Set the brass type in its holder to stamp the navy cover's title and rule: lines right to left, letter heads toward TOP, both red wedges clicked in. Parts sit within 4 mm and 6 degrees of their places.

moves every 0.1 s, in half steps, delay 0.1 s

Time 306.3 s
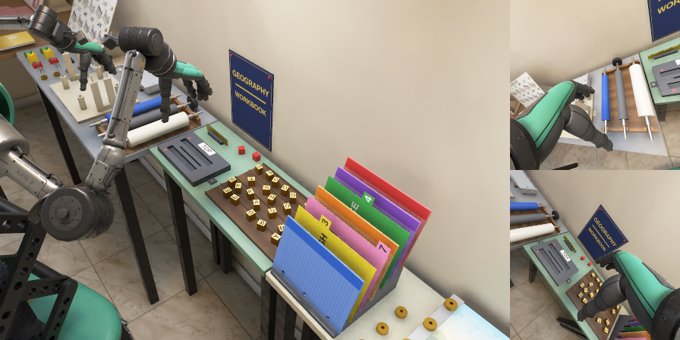C539 R457621456500600500549500587096t515488623i521606624m504606625r487607622l472604602e422629376 L387639524501600500451501413096t515512623i521394624m504394625r487393622l472396602e295604534

hold
Lm500502500
Li498500500m500519499r500511501l500502501
Li496500500m500544485r500542494l502524507
Li495500500m502555462r502564467l506554496
Lm502542456r503552448l507561468
Li498500500m502518468r502524456l504538454
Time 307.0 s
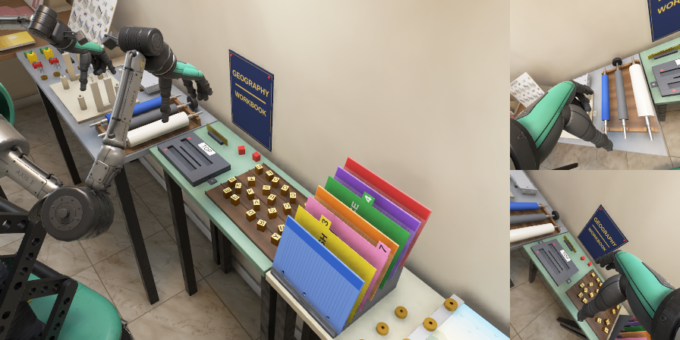C539 R457621456500600500549500587096t515488623i521606624m504606625r487607622l472604602e422629376 L387639524501600500451501413076t515512623i517395624m505447600r488449603l476437606e295604534

Ll502512463
Lm500501494r500500495l500501486
Lm500500496r500499495l501500495
Lr500500498 B500498499
Lr500500498 B502492495
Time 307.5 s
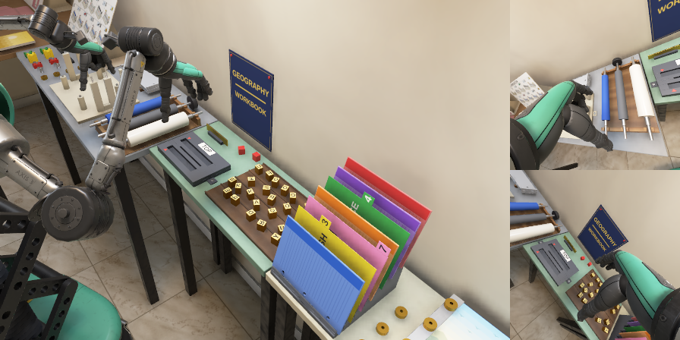C539 R457621456500600500549500587096t515488623i521606624m504606625r487607622l472604602e422629376 L387639524501600500451501413072t515512623i516394624m506456575r490460568l479462561e295604534

Lr500500498l500500499 B503484491
Lr500500498 B505476486
B506468481
B508460476
B508453472
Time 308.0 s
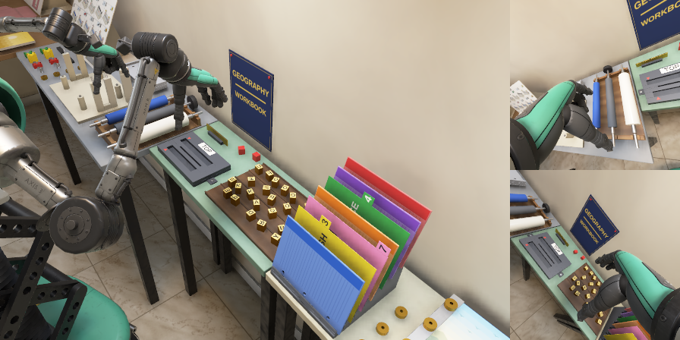C539 R469621446500600500553500585096t515488623i521606624m504606625r487607622l472604602e429629369 L401638517501600500447501415072t515512623i515394624m506456575r490460566l479461560e308604532

B509448469
B510443466
B511439464
B511435462
B511433460
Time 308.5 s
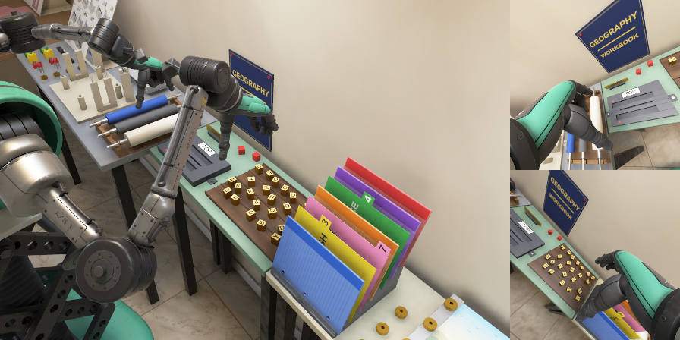C539 R496621418500600500563500578096t515488623i521606624m504606625r487607622l472604602e447629347 L437639496501600500437501422072t515512623i515394624m506456575r490460566l479461560e344604522

B512432460
B512433460
B511434461
B511435461
B511438463
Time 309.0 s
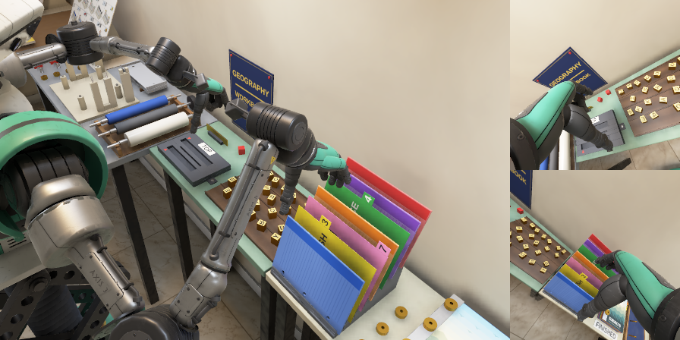C539 R525621379500600501573500568096t515488623i521606624m504606625r487607622l472604602e466629316 L477639464501600500427500432072t515512623i515394624m506456575r490460566l479461560e389604504

B510443466
B509448469
B508454473
R494496502 B507461477
B506468481
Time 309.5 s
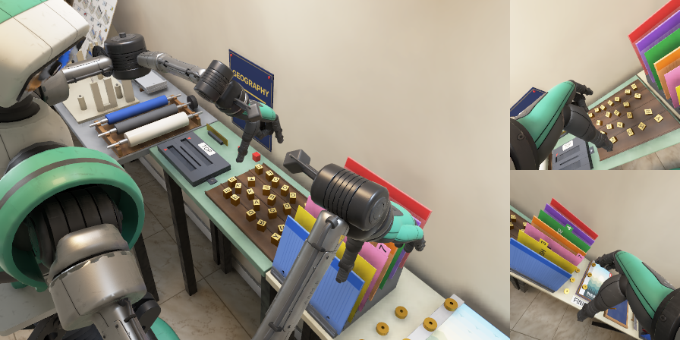C539 R544621345500600501580500560096t515488623i521606624m504606625r487607622l472604602e478629288 L506639435501600500420500440072t515512623i515394624m506456575r490460566l479461560e424604484

B505476485
B504484490
B502493496
hold
hold
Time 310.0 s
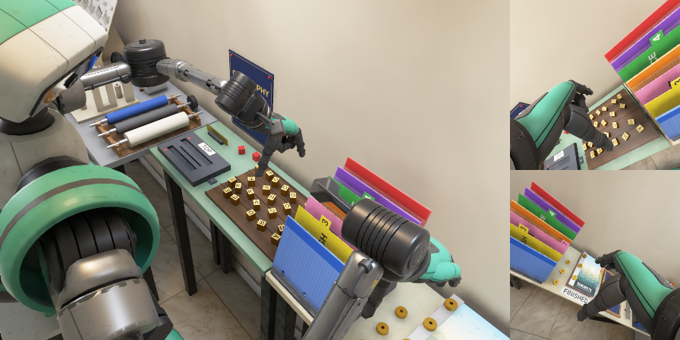C539 R549621333500600501582500557096t515488623i521606624m504606625r487607622l472604602e482629277 L515639425500600500418500443072t515512623i515394624m506456575r490460566l479461560e437604475

hold
hold
hold
L500504500t500497501i500503501
L498506504500502500500t500490503i500510503m500500499r500499499l500499499
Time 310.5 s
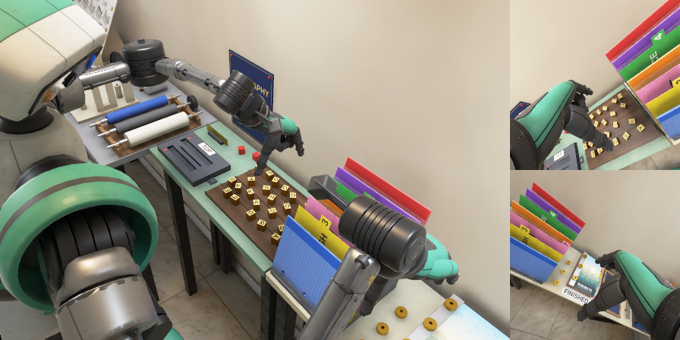C539 R549621334500600501582500557096t515488623i521606624m504606625r487607622l472604602e482629277 L515639425501600500418501443072t515512623i515395624m506456575r490460566l479461560e437604475

L496508506t500498500i500501500r500499500
L498508504500502500500t500496500i500504500
L498510502500502500500t500497500i500503500l501500501
L498512502500504500500t500494500i500506500
L496516504500506500500t500494500i500506500m500500501
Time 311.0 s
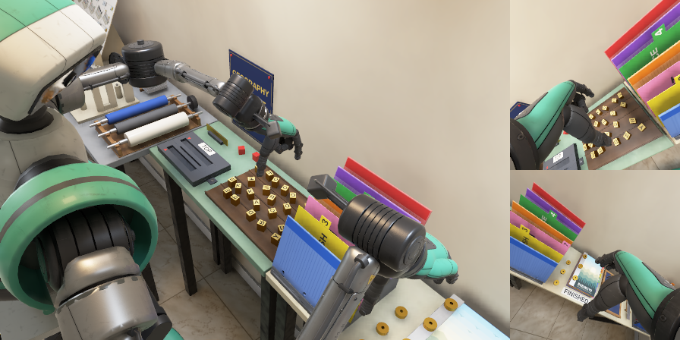C539 R549621334500600501582500557096t515488623i521606624m504606625r487607622l472604602e482629277 L514641427501600500417501445060t515505624i516403625m506456574r490459566l479461559e436606476

L497520508500506500500
L497522510500506500500t500495500i500505500
L497522510500508500500t499495500i499506500
L497522510500508500500t499495500i499506500
L495522510500508500500t500493500i500506500
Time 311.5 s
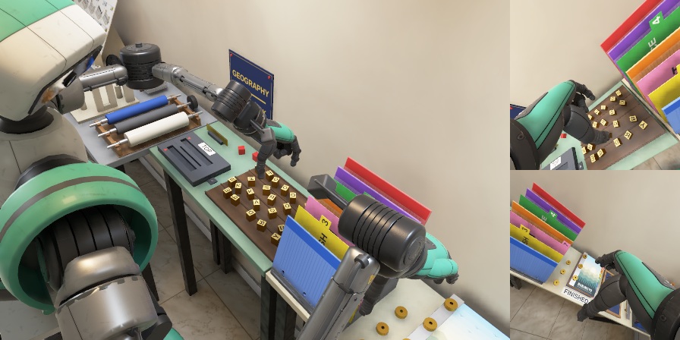C539 R549621334500600501582500557096t515488623i521606624m504606625r487607622l472604602e482629277 L513646429501600500413501450047t515496624i515412625m506456575r490459566l479461560e433608478

L495524512500508500500t500495500i500505500
L495526512500510500500t500493500i500505500
L495528514500510500500t500496500i500505500
L495528514500510500500t500494500i500505500
L495526514500510500500t500491500i500505500
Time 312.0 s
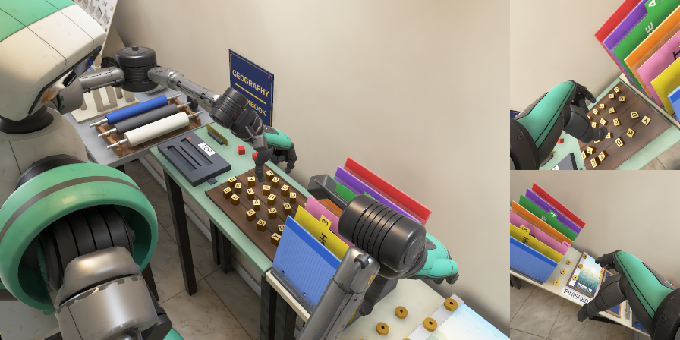C539 R549621334500600501582500557096t515488623i521606624m504606625r487607622l472604602e482629277 L512653432501600500410501457035t515488624i515420625m506456575r490459566l479461560e429611481

L495526514500510500500t500490500i500507500
L495526512500510500500t500491500i500505500
L495524510500508500500t501496500i500507500e485502511
L495522510500506500500t501497500
L497522510500506500500t500497500i500505500
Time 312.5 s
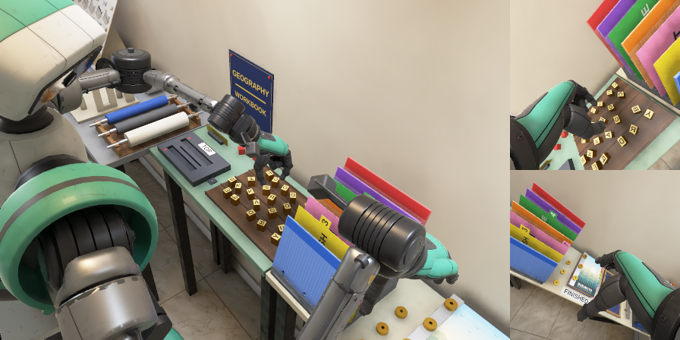C539 R549621334500600501582500557096t515488623i521606624m504606625r487607622l472604602e482629277 L511659435500600500407500464020t515477624i515428625m506456575r490459566l479461560e425614484

L497522510500508500500t500496500i500505500
L497522510500508500500t500496500
L496518506t501489497i501511497m500500499r500500499l500500499
L498512504500504500500t500499500i500502500r500501500l500501500
L498508504t500492498i501509498r500500499l500500499
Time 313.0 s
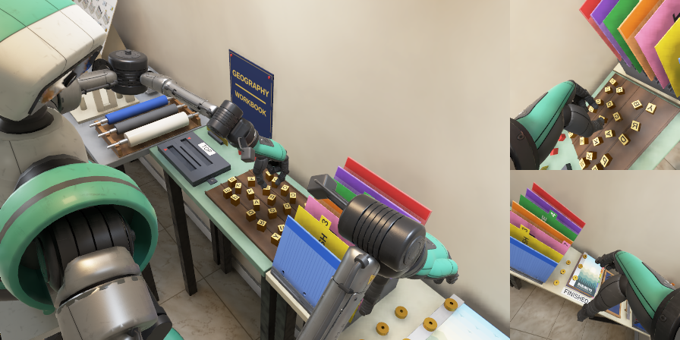C539 R549621334500600501582500557096t515488623i521606624m504606625r487607622l472604602e482629277 L510665437500600500405500469007t516469623i516438624m506456574r490459566l479461559e422616486

L498508504500502500500t501484495i502516495m500500497r500500497l500500497
L498510502t499503501i499497501m500500501r500499500l500499500
L498508502500502500500t499508502r500500501l500500501
L500506502m500500502
hold
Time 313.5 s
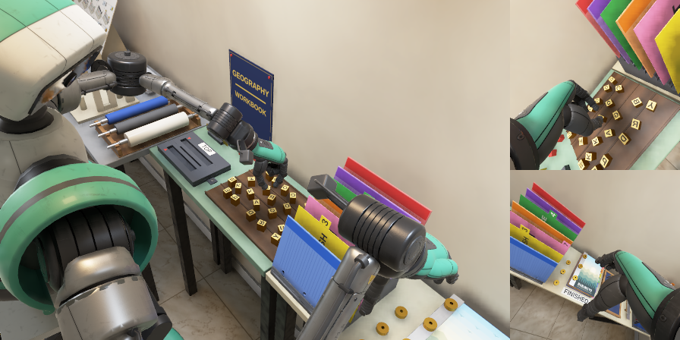C539 R549621334500600501582500557096t515488623i521606624m504606625r487607622l472604602e482629277 L510667438500600500404500471007t515469624i515438625m506456574r490460566l479461559e421617486

L500500500
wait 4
L498498500
hold
hold
hold
L500514496
L501530492
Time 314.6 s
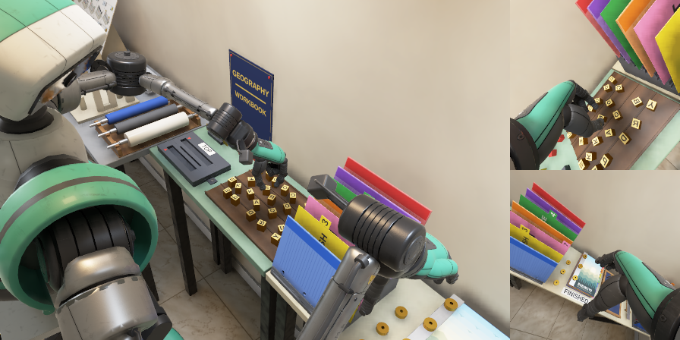C539 R549621334500600501582500557096t515488623i521606624m504606625r487607622l472604602e482629277 L510667438500600500404500471011t515471624i515436626m506456575r490460566l478461559e420617487

L503548486
L503556484
L501554484
L501540488e505514492
L502522494
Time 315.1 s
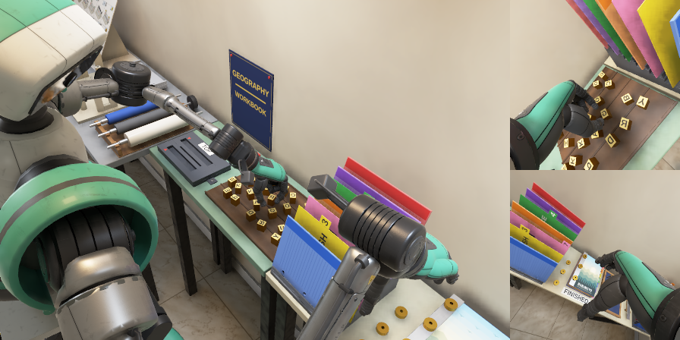C539 R549621334500600501582500557096t515488623i521606624m504606625r487607622l472604602e482629277 L511679435500600500404500471011t515471624i515436626m506456575r490460566l478461559e422623484

L500506498500502500500
hold
hold
hold
L504504502
L508510501500498500500
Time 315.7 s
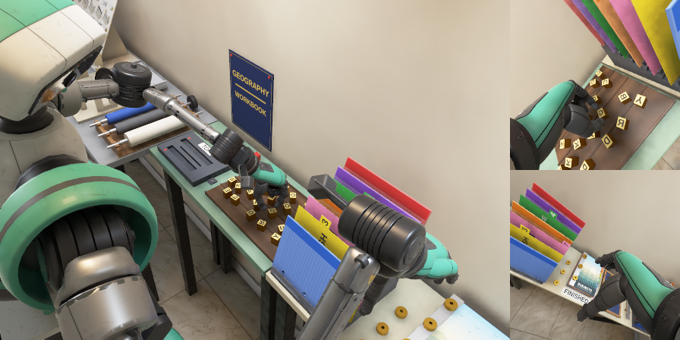C539 R549621334500600501582500557096t515488623i521606624m504606625r487607622l472604602e482629277 L511681434500600500404500472011t515471624i515436626m506456575r490460566l478461559e422623483

L506516502
L502518500
L500518500
L500516500t500497500i500503500
Lt500495500i500505500
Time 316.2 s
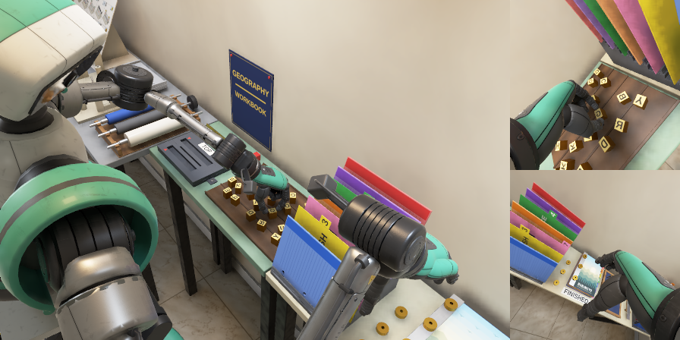C539 R549621334500600501582500557096t515488623i521606624m504606625r487607622l472604602e482629277 L512685434500600500404500471011t515471624i515436626m506456575r490460566l478461559e423625482

L500502500i500506500
Lt501498500i501503499
Lt501493498i501508497m500500498r500500499l500500499
Lt501487496i502513495m500500497r500500497l501500497
L500498500t501485495i502514495m500500497
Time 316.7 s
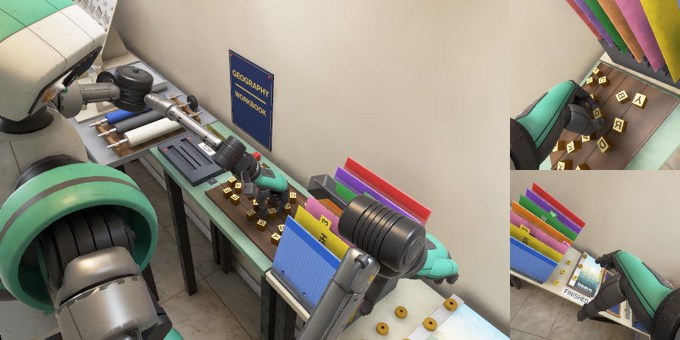C539 R549621334500600501582500557096t515488623i521606624m504606625r487607622l472604602e482629277 L512686434500600500404500471008t515470625i515438626m506456574r490460566l478461559e423625482

L500490500i502514495m500500497r500500497
L500478500m500500497r500500497l501499498
L496466504m500500497l501500498
L491456511500498500500m500500497r500500497l500500498
L476454528500496500500m500500497r500500497l500500498e476474526
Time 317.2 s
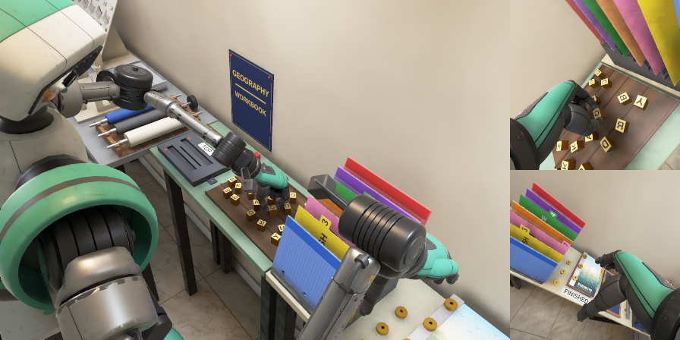C539 R549621334500600501582500557096t515488623i521606624m504606625r487607622l472604602e482629277 L512683434500600500404500471006t515469624i515439625m506456570r490460562l479460556e423624483

L459460549500492500500e456474535
L439474574500486500500t502486496m500500497r500499497l500499498e429478545
L424486590500482502500e407484547
L413496602500482502500e393484544
L409500605500482502500m500499497r499499499l500499499e380482539
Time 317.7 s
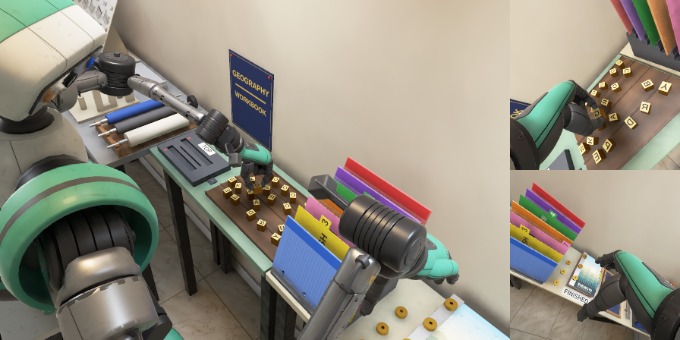C539 R549621334500600501582500557096t515488623i521606624m504606625r487607622l472604602e482629277 L500674449500600500407500463007t515469624i515439625m506455565r490459557l479460552e409619492

L407500607500480502500e380480529
L409498607500480502500e381476516
L413504604500480502500i502514496r500498499e386476506
L419510596500482500500e396476497
L431520579500486500500
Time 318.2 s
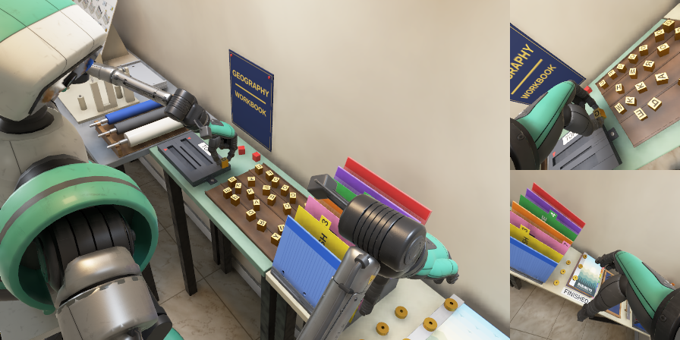C539 R549621334500600501582500557096t515488623i521606624m504606625r487607622l472604602e482629277 L478674475500600500415500448007t515469624i515439625m506454562r490458556l478459551e379614498

L450526560500490502500
L470526534500494502500
L485522517502496502500
L496512506
hold
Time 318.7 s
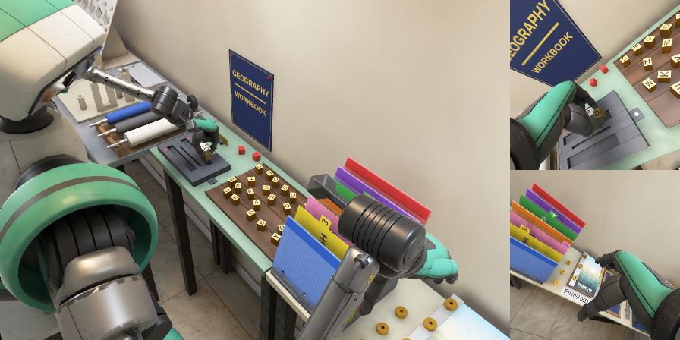C539 R549621334500600501582500557096t515488623i521606624m504606625r487607622l472604602e482629277 L466680489499600500419500441007t515469624i515439626m506455562r490457556l478458551e366612496

hold
hold
L502506494500500498500
L505512488500498496500
L503512490
L502508496500500498500
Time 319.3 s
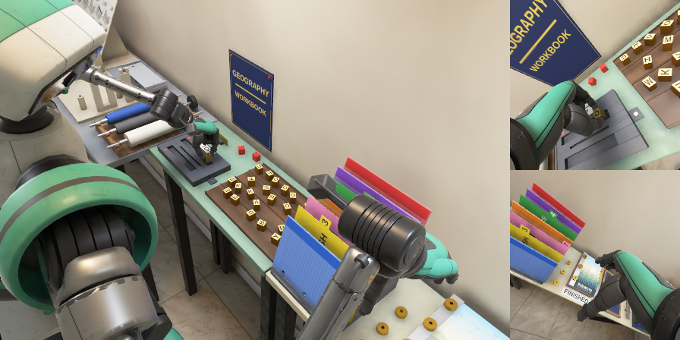C539 R549621334500600501582500557096t515488623i521606624m504606625r487607622l472604602e482629277 L467682488500600501420501440007t515469624i515439626m506455562r490457556l478458551e367612496

L500508500
L500510500
L502512498
L502512496
L502508496
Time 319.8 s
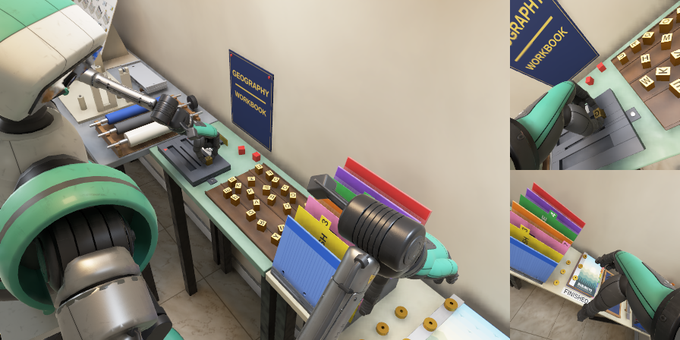C539 R549621334500600501582500557096t515488623i521606624m504606625r487607622l472604602e482629277 L467685487501600501420501440007t515469624i515439626m506455562r490457556l478458551e367614496

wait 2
Lt500493498i501507498
Lt500501500i500501500
Li500499500
Lt500502500i500498500
Lt500502500i500498500
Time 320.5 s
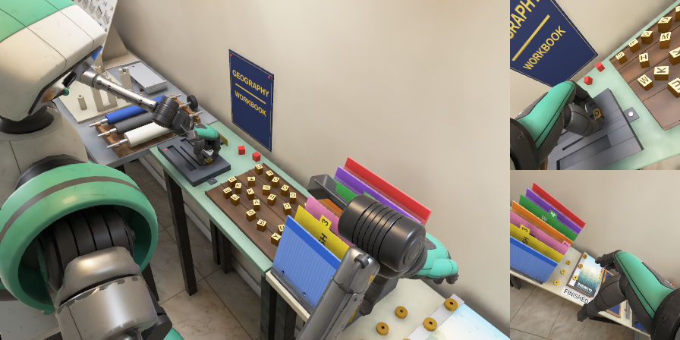C539 R549621334500600501582500557096t515488623i521606624m504606625r487607622l472604602e482629277 L467685487501600501420501440009t515470624i515437626m506455562r490457556l478458551e368614496

Lt500503500i499497500
Li499496500
hold
Li500497500
hold
L500494502
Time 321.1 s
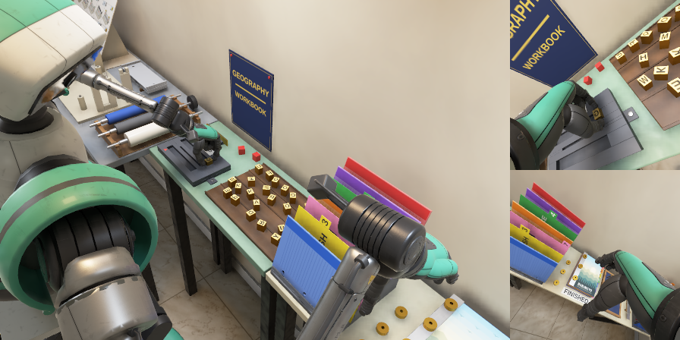C539 R549621334500600501582500557096t515488623i521606624m504606625r487607622l472604602e482629277 L467686487501600501420501440015t515473624i515433626m506455562r490457556l478458551e368614496

L500486500
L502476498500504500500t500498500i500503499m500502512r500503510l501502508
L502466496502514502500t501494499i501508498m500502511r500503509l501502507
L505464490504530502500t500499500i500503500m500501510r500502508l500502507
L509470481506550504500t501495499i501505499m500500502r500500502l500500502
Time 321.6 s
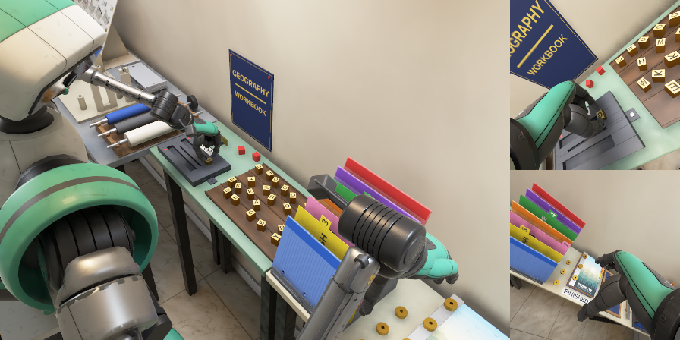C539 R549621334500600501582500557096t515488623i521606624m504606625r487607622l472604602e482629277 L467680487500600502416501445008t515470624i515437625m507457572r490460564l479461558e367613496

L510480473510570505500t501491498i501509498m500500497r500499498l500499498
L512490467512588505500t500501500i500501500m500500501r500500501l501500500
L513498463514598501500t499504501i499495501e502486502
L513502463514602499500m500500502r500500502l500500501
L514500465516600495500m500499501l500500501
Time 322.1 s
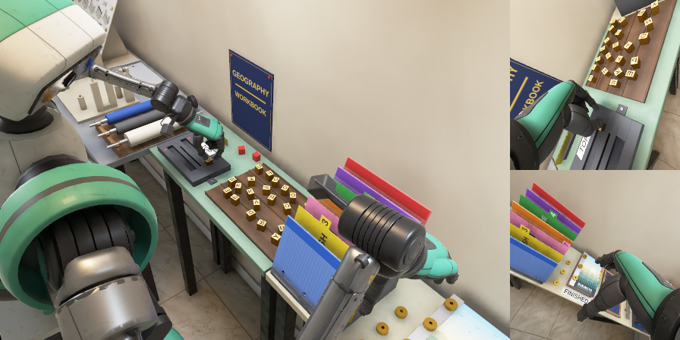C539 R549621334500600501582500557096t515488623i521606624m504606625r487607622l472604602e482629277 L470677479502599512401501511007t515470624i515438625m507457574r490460566l479461559e365610496

L512500465514598493500
L512500467511596491500
L512500467509598489500
L512502467509600487500
L512500467507602483500
